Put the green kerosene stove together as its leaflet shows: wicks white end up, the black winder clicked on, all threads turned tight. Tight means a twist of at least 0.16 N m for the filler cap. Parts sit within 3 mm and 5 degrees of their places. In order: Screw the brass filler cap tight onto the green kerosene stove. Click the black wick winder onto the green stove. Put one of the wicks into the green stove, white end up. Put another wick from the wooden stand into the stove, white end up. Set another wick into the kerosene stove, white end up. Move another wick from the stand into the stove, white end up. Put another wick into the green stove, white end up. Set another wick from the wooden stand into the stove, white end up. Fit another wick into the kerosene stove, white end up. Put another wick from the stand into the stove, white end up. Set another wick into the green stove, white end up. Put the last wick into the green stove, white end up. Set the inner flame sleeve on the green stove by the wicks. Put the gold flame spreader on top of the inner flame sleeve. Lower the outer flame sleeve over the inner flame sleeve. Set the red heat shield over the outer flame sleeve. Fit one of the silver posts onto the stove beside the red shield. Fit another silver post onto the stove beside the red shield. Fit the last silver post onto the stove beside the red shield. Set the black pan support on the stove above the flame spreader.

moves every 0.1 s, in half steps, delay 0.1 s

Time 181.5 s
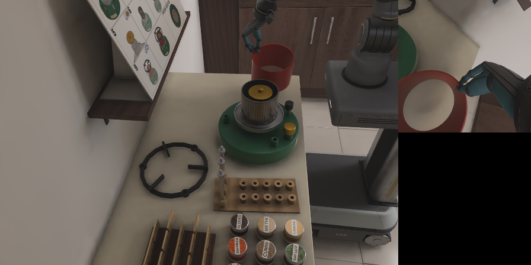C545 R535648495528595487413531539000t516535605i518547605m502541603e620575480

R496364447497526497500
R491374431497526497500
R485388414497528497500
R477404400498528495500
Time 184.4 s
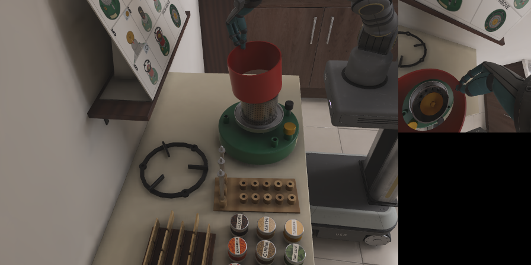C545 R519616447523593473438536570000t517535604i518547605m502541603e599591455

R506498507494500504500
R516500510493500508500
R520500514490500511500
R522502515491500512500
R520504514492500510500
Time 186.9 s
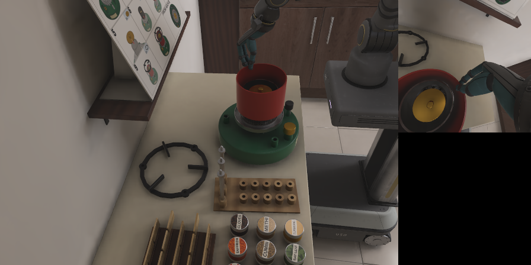C545 R525636450512592464434534567000t517535604i518547605m502541603e617582456

hold
hold
R499500504497500503500
R499502504496500505500
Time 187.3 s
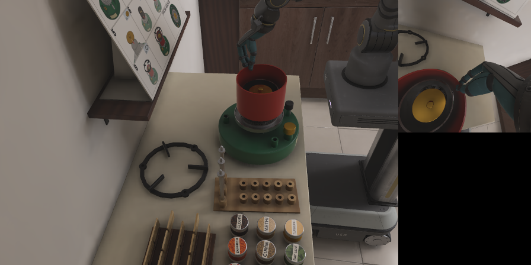C545 R525636450512592464434534567000t517535604i518547605m502541603e617582456

R499514504
R499524504
R497530508490500498500
R496528511484500496500
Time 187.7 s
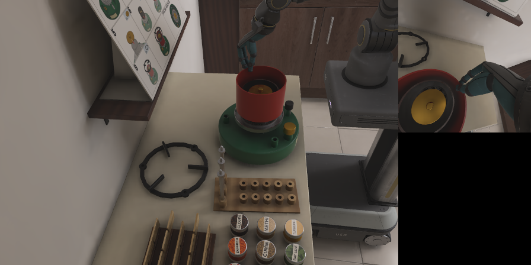C545 R525638451509592463433534566000t517535604i518547605m502541603e618582456

R498522512484500496500
R498518510491500497500
R499514508
R497512509
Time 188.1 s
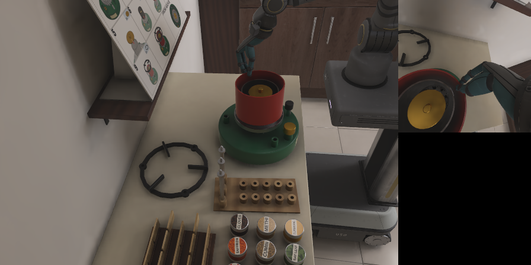C545 R524642452511589456434539564000t517535604i518547605m502541603e617581458

R496508511
R497506508500500500500
R499504502504500501500
R502502494508500503500
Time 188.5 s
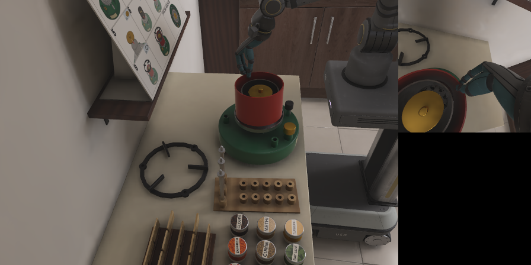C545 R524644453512589456434540564000t517535604i518547605m502541603e616582458

R503500491509500503500
R506500489509500503500
R505498493
R503498497504500501500
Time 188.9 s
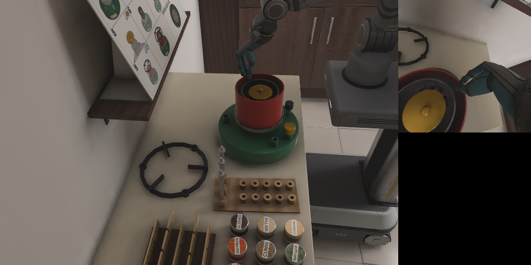C545 R524645451510591461433535565000t517535604i518547605m502541603e617582456

R500498500
hold
hold
hold
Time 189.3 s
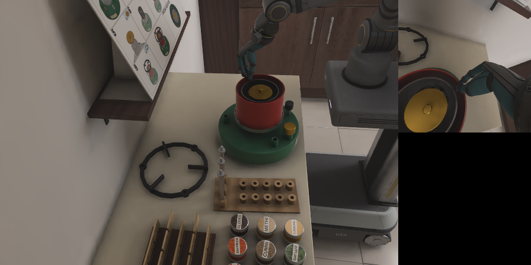C545 R524645451509592463433533566000t517535604i518547605m502541603e618583455

R499500504t500518492i499490496m502495497
Rt500506498i500496499m501498499
R498496506t500499500i500501500m499500500
R498490506t500499500m499501500
R500480506t500499500i500502500m499503500
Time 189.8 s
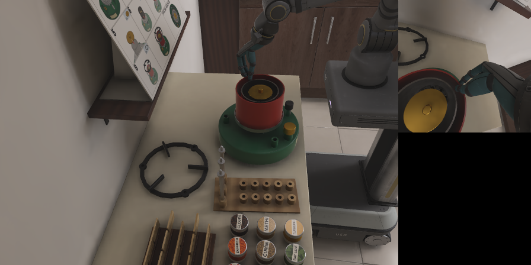C545 R524645451509592463433534566000t518533605i517548605m502541603e617583455

R501468504t500499499i500503500m499503500
R499464504t498496499i500504500m500505501e504500499
R499466502i501501500
R499478502t497497500m501504501
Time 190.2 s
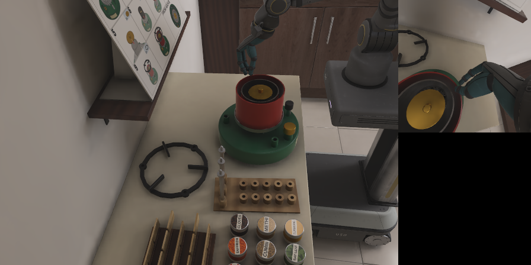C545 R524640452509592462433534566005t517530604i517551605m501545603e618582456

Rt497499500i502500500m502504501
Rt497499500m503503501
Rm502503501
Rm502502501
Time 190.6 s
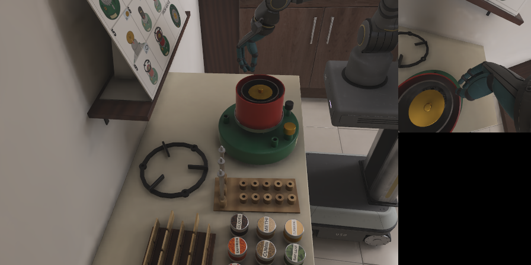C545 R524638451509592462433534566009t514528604i519551605m504549605e618582456

hold
hold
hold
R497500501
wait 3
R499482502t500497500i500503500m500503500
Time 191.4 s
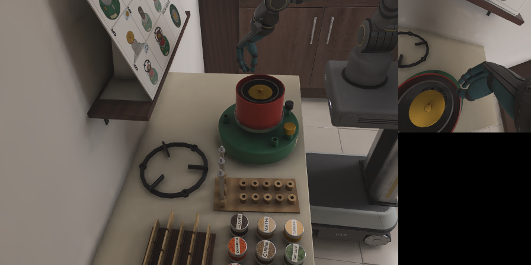C545 R524638451509592462433534566010t513528604i520551605m505551605e618582456

R499466502t500491500i500509500m500509500
R499454502
R501458503
R501472503
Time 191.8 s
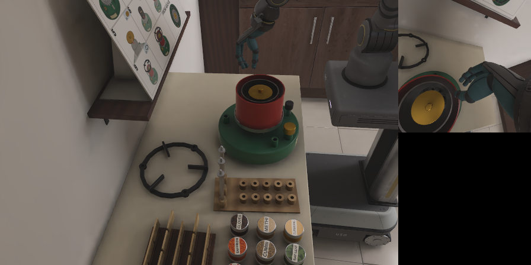C545 R524634451509592462433534566024t513521604i520558605m505558605e618582457

hold
hold
hold
hold
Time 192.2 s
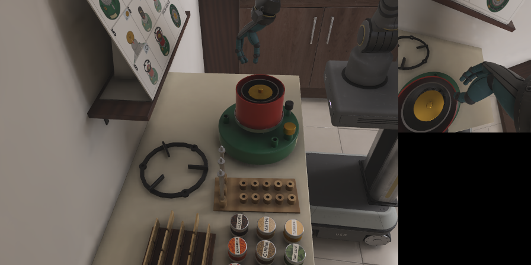C545 R524631451509592462433534566028t513519604i520560605m505560605e618582457

B500502500
B500507500
B499516500
R498500499 B498525500
B498534500
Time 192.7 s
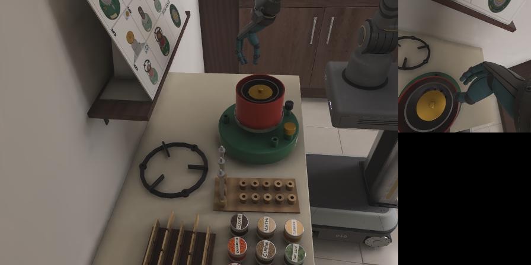C545 R524631449509592462433534566028t513519604i520560605m505560605e618582455

B498542500
B498550500
B497556500
B497561500
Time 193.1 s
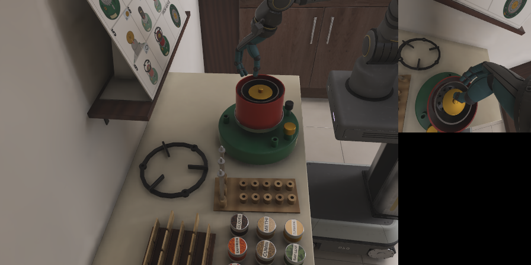C545 R522631433509592462433534566028t513519604i520560605m505560605e616582438

B496566500
B496571499
B496574499
B496575500
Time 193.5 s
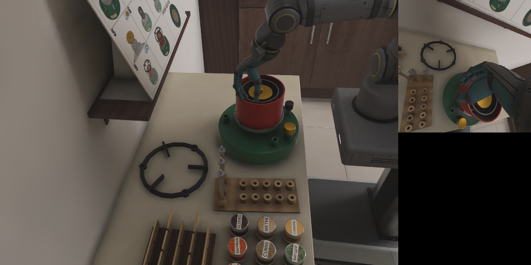C545 R519631407509592462433534566028t513519604i520560605m505560605e613582412

B496576500
B496576500
B496574500
B496571500
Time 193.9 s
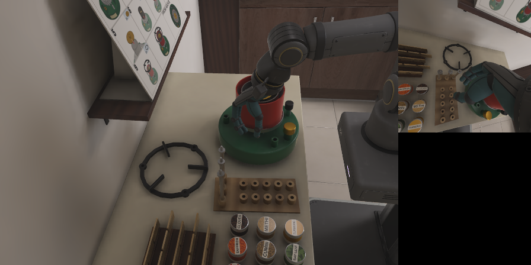C545 R516631376509592462433534566028t513519604i520560605m505560605e610582382

B497568499
B497564499
B497558500
B497551500
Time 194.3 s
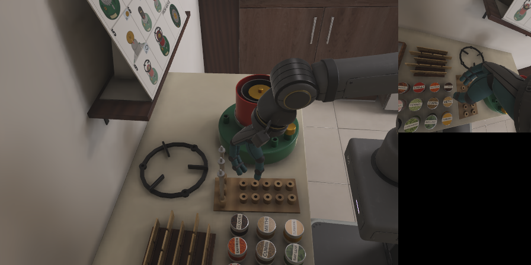C545 R513631348509592462433534566028t513519604i520560605m505560605e606582354

B498544500
B498536500
B499528500
B499519500
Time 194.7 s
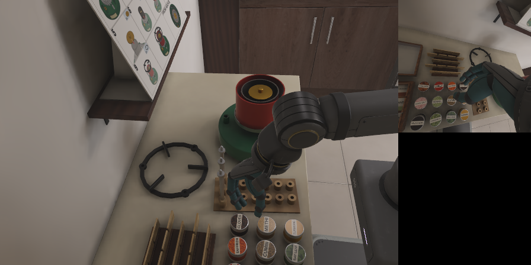C545 R511631330509592462433534566028t513519604i520560605m505560605e604582336

B500510500
hold
hold
hold
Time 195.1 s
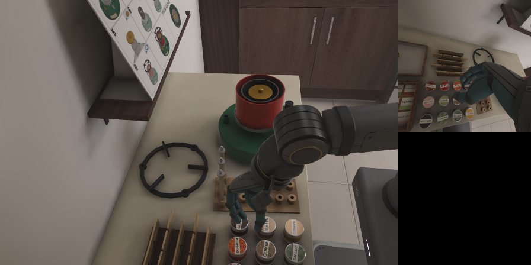C545 R510631325509592462433534566028t513519604i520560605m505560605e604582330

hold
R498498518502498501500
R493498542504496501500
R486502584509492503500
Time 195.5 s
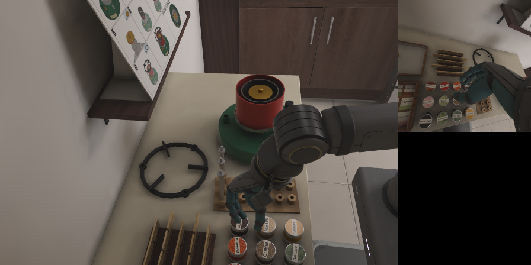C545 R510631325509592463433534566028t513519604i520560605m505560605e604582331

R483508617515486505500
R480512644523482508500
R477518656526478510500
R476522659528476510500
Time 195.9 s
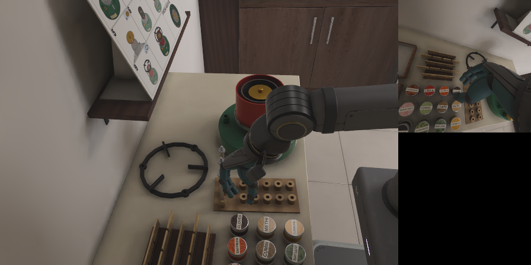C545 R507632342509595470428527564028t513519604i520560605m505560605e602580335

R476528659530476511500
R478534658529476513500
R479542652527478514500
R482552632523482513500
